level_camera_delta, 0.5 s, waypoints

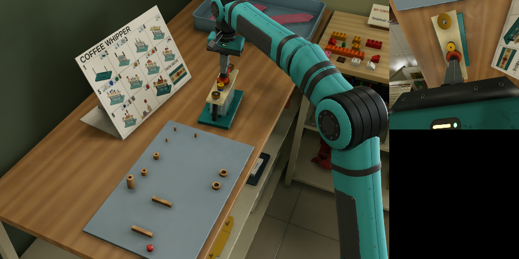R 101 813 1212, 0 100 1, -95 -1 32, 0. Camera 980, 0 67 75, 100 -1 0

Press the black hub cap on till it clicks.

R500511500499500500500
